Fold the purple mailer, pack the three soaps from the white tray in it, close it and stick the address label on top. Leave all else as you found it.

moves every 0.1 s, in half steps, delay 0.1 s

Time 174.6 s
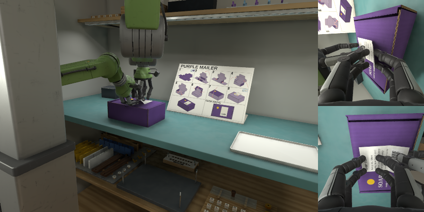C514 R482553496500600500450500414022t518481646i518519647m482519647r482481647e488498420 L475551480532564569463576447007t519512646i518489646m482489647r482517646e385519404

R501514497
R501510497
R500510496
Rt500498501
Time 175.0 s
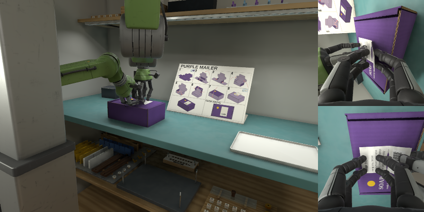C514 R482554496500600501450500414021t518483646i518519647m482519647r482482646e488498419 L475551479532564570463576447008t519513647i518489646m482489647r482517646e385519404

hold
Rt500497502 L498498496
Rm500501500 L497498495
Rr500498501 L495498491
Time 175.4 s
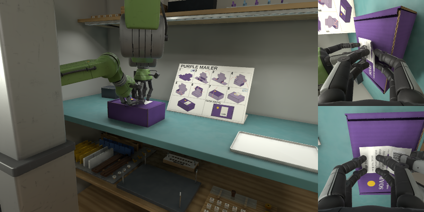C514 R482554496500600501450501414021t518483646i518519647m482519647r482482646e488498419 L475551479532564570463576447008t519513647i518489646m482489647r482517646e385519404

Rt500496502i500499500 L494498489
Rt500495502 L494496489
Rt500494502r500497502 L493494488
L492494486
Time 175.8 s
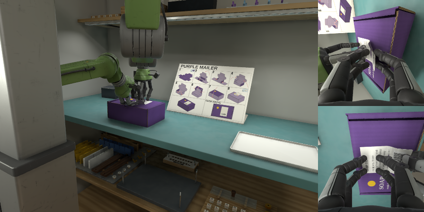C514 R482554497500600501450500414020t518484646i518520647m482520647r482482646e487498419 L474551478532564570463576447009t519514647i518489646m482489647r482518647e384518403

Rt500493502r500496502 L493494483
R503510496t500492502m500499500 L493496483t500498499
Rr500494502 L493494483
Rt500492502i500499500r500494502 L494496489t500502500i500495501m500496500r500498500
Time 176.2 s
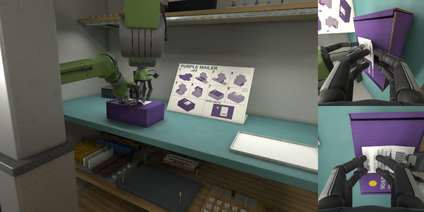C514 R482554496500600501450501414020t518483646i518519647m482519647r482483646e487498419 L472550476532564570463576447008t519513646i518489646m482489647r482517646e382518403

Rt501492502r500494502 L498500496t500504500m500495500r500499500
Ri500501500r500494502
Ri500501500r500493502
Rt500495502 Li500499500
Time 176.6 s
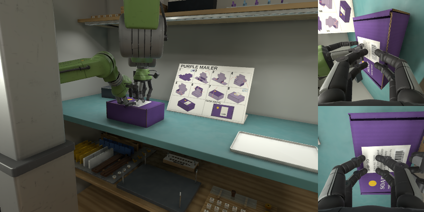C514 R482554496500600501450501414023t519480646i518519647m482519647r482483646e487498419 L472550475532564570463576447015t519516646i518485647m482484647r482516646e380517403

hold
Rr500492502
L504500500
Rr500492502 L505500502
Rt499496502
hold
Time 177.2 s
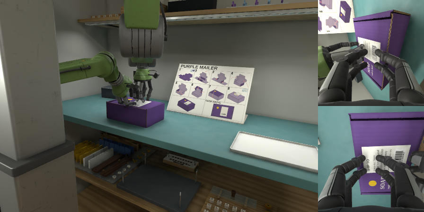C514 R482554496500600501450501413023t519480647i518519647m482519647r482481646e487498419 L472550475532564570463576447016t519516646i518484647m482484647r482516646e381517403

hold
R501508497 L488484500486500499500t500505500i500494500m500495500r500505500
R500506496500500500500r500494502 L473466501472500499500t500511500i500489500m500489500r500511500e511490478
L464458513470492500500t500516500i500484500m500484500r500516500e530496484
Rr500495502 L459460529473482506500i500487500e547502499
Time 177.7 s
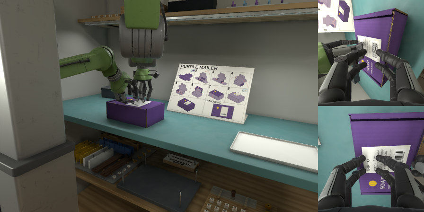C514 R482554496500600501450501414023t518480647i518519647m482519647r482479647e487498419 L469547475533571563464571439025t519521646i518480647m482480647r482520646e382516401

Rr500496502e501502502 L458464548475478509500e566494516
Rt500498500 L460464563475478512500
Rr500497501 L463464573470484512500
R500506496r500497501 L463464582470490512500
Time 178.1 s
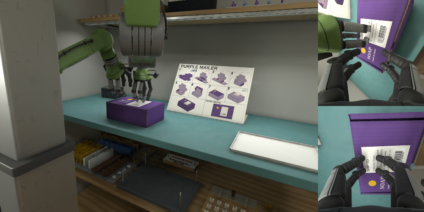C514 R482554496500600502450502414024t518479648i518519647m482519647r482479647e487499419 L460539484521583551470555422049t519533646i518468647m482468647r482532646e395515403

R494506485t500499500r500497501 L458464585473496513500
R486506474499500498500t500500499r500498501 L451466582475502514500
R480508463t500502499 L442474564486516512500
R479508457t500503499r500504500 L436482545496528509500
